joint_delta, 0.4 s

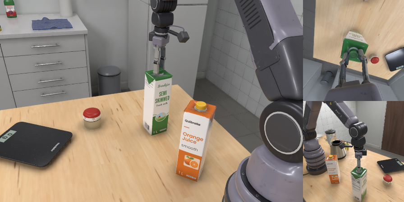R joints -9 39 91 0 50 -34, 477 77 1145, 0 -1 -100, -70 72 -1, 26. Camera -237 324 1461, 82 -26 -51, -27 -96 5

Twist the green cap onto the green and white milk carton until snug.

R499511504502491962474
